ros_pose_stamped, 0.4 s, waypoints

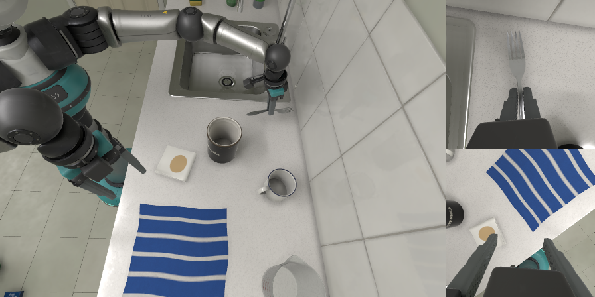R 451 10 239, 15 14 -98, 0 -99 -14, 68. L 481 524 75, 12 12 -98, 85 -53 4, 8. Camera 687 26 698, -29 37 -88, 69 72 7
right_pose: {position: {x: 0.4508, y: 0.0096, z: 0.2392}, orientation: {x: -0.995, y: 0.007, z: -0.075, w: 0.071}}
right_gripper: {position: 0.0681}
left_pose: {position: {x: 0.4807, y: 0.5241, z: 0.0752}, orientation: {x: -0.871, y: -0.484, z: -0.083, w: 0.025}}
left_gripper: {position: 0.0078}

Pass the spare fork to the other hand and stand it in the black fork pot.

right_pose: {position: {x: 0.4468, y: 0.0490, z: 0.2565}, orientation: {x: -0.975, y: 0.016, z: -0.160, w: 0.155}}
right_gripper: {position: 0.0621}
left_pose: {position: {x: 0.4746, y: 0.4570, z: 0.1138}, orientation: {x: -0.815, y: -0.577, z: -0.013, w: -0.050}}
left_gripper: {position: 0.0000}
